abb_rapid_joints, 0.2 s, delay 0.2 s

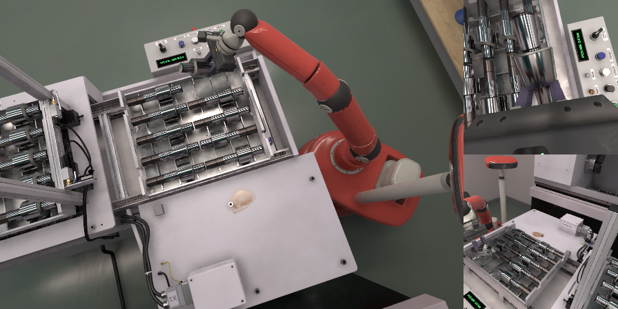R joints -9 33 -15 41 31 82 -47, 709 103 874, 40 37 -84, 72 -70 4, 30. Torso joints 195. Camera 401 509 1765, 10 -20 -97, -89 -46 0
MoveAbsJ [-8.5,32.9,-15.4,41.1,31.4,82.1,-46.6], vmax, fine, tool0;
g_MoveTo 29.9;
Set_torso [194.7];

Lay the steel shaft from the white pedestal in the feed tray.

MoveAbsJ [-8.3,32.3,-15.1,42.3,32.0,81.4,-47.2], vmax, fine, tool0;
g_MoveTo 0.0;
